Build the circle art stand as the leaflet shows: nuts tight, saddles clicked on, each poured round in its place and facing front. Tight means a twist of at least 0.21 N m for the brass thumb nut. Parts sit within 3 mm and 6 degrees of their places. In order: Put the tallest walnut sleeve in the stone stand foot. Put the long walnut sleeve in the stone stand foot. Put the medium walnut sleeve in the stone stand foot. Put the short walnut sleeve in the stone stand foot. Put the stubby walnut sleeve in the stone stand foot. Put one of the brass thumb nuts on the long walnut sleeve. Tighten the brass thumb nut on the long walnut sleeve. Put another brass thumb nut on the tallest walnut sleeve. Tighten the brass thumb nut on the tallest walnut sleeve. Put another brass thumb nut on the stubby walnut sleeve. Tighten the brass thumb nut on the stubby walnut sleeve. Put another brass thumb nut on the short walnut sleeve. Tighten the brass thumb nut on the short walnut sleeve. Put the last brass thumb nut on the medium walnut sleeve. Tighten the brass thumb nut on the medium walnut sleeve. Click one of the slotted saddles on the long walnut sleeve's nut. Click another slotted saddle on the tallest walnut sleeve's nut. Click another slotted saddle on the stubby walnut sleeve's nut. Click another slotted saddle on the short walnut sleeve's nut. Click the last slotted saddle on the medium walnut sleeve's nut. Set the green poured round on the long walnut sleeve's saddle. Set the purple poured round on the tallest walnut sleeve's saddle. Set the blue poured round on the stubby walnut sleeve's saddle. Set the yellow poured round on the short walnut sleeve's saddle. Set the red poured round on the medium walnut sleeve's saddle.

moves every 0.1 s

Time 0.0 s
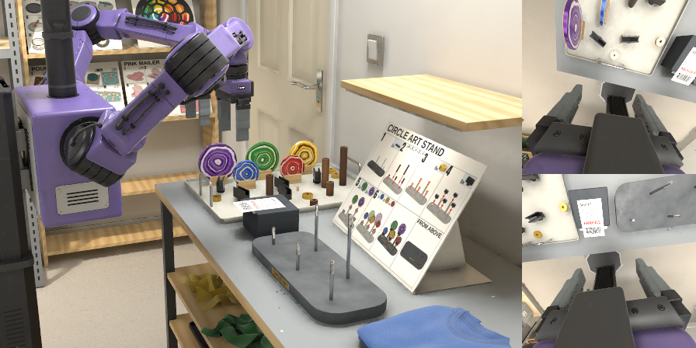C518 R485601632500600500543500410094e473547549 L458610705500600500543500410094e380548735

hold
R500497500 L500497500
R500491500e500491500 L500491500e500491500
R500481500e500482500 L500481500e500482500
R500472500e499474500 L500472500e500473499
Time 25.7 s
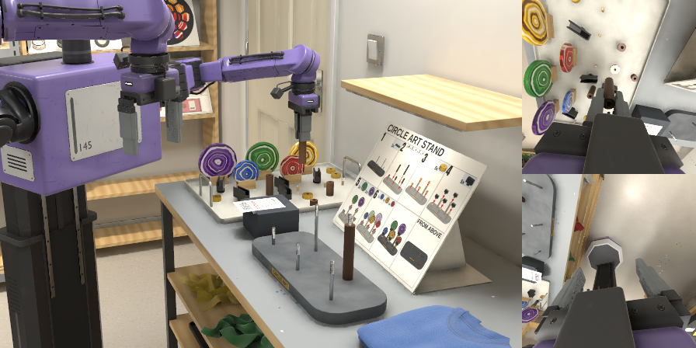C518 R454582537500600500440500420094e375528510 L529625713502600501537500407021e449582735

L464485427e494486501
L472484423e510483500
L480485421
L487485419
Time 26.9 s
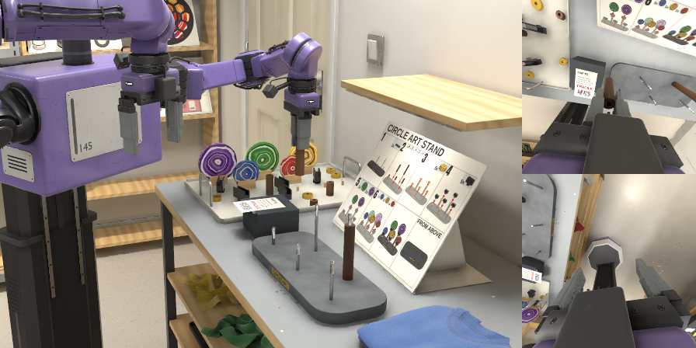C518 R454582537500600500440500420094e375529510 L525609635500600501537501407021e495575714

L519484420
L519486423e541493430
L515488435e529488441
L512490451e518484455
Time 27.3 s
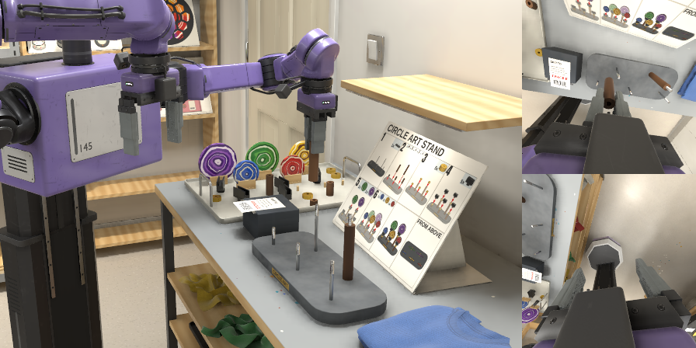C518 R454582537500600500440500420094e375529510 L531605613499600501537501407021e511574691

L507493471
hold
hold
L500500499
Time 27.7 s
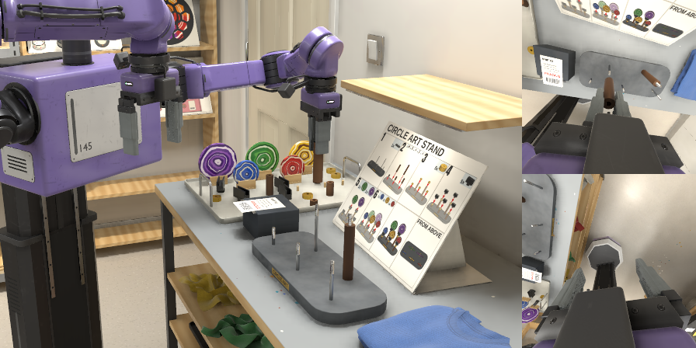C518 R454582537500600500440500420094e375529510 L532603606500600500537500407021e513571685

hold
hold
hold
L500509500
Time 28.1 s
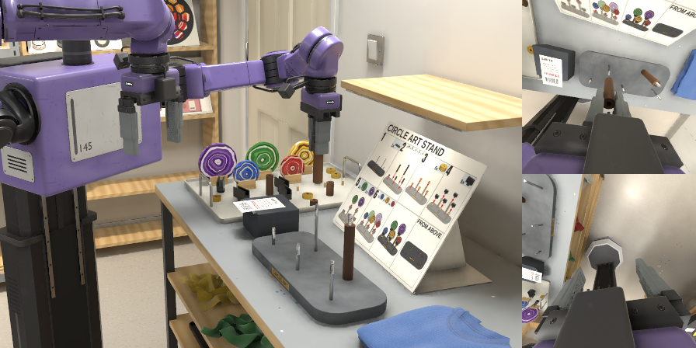C518 R454582537500600500440500420094e375529510 L532604606500600500537500407021e513571684

L500520500
L500530501
L500532501
L500527500
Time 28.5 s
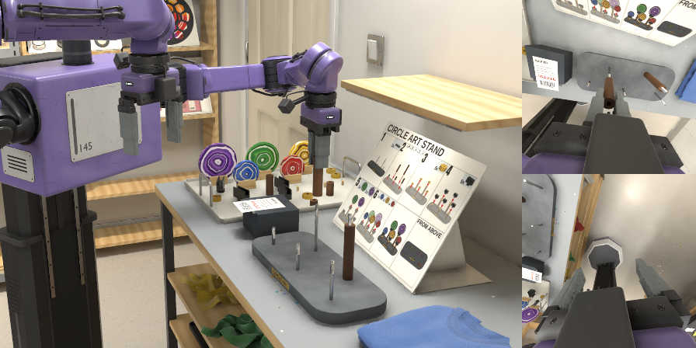C518 R454582537500600500440500420094e375529510 L532613606500600500537500407021e513574686

L499520500
L499514500
Re500500500 L500510500e500507500
L500507500
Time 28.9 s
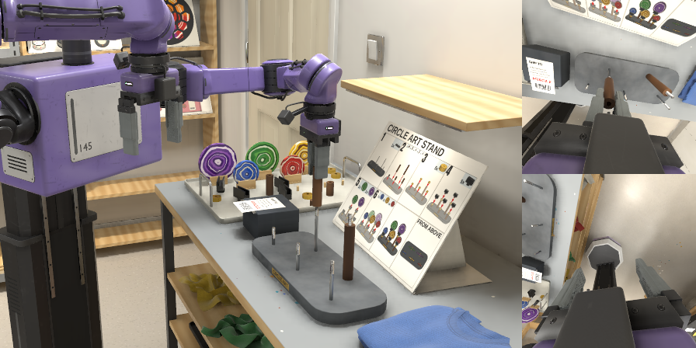C518 R454582537500600500440500420094e375529510 L532618606500600500537500407021e513576686

hold
hold
hold
hold
L500512500
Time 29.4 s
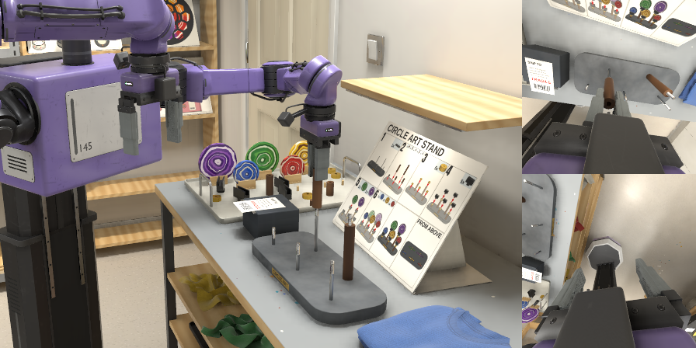C518 R454582537500600500440500420094e375529510 L532618606500600500537500407021e513577686

L500526500
L500541500
L500548500e498519502
L500550500e498520501
